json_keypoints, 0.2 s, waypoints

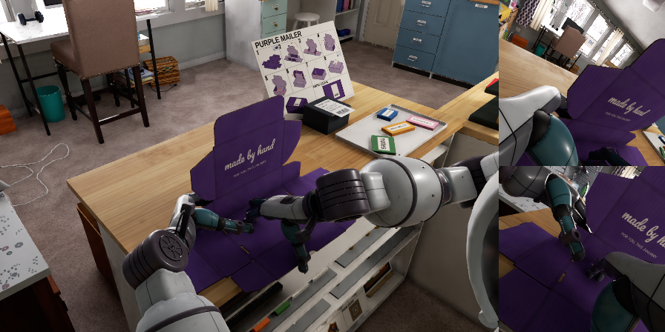R 520 26 3, 9 0 -100, 100 0 9, 119, tips 21 -25 145, 29 142 146, 6 147 143. L 617 83 75, -14 -91 -39, -99 12 8, 119, tips 21 17 150, 30 -133 152, 5 -132 153. Base. Camera 99 492 652, 61 -56 -57, -68 -74 0
{"right": {"points": [509.5, 25.4, 122.8, 450.7, 25.8, -2.8, 589.2, 25.9, 9.2], "thumb": [21.1, -24.8, 144.9], "index": [29.1, 142.4, 145.6], "middle": [5.6, 147.0, 143.1]}, "left": {"points": [634.4, 192.4, 121.8, 548.7, 91.5, 80.5, 686.3, 74.9, 69.6], "thumb": [21.1, 17.0, 150.3], "index": [30.0, -132.6, 152.2], "middle": [5.1, -132.3, 153.5]}, "base": [0.0, 0.0, 0.000]}

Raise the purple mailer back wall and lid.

{"right": {"points": [513.0, 25.5, 119.2, 451.0, 25.3, -4.9, 589.8, 25.6, 3.8], "thumb": [21.4, -19.3, 147.1], "index": [29.2, 137.7, 147.5], "middle": [5.9, 144.6, 144.0]}, "left": {"points": [630.1, 194.7, 107.0, 552.1, 95.2, 49.9, 689.7, 78.5, 60.2], "thumb": [21.1, 16.7, 150.2], "index": [30.2, -131.9, 151.7], "middle": [5.5, -132.9, 152.9]}, "base": [-0.6, 0.5, 0.000]}
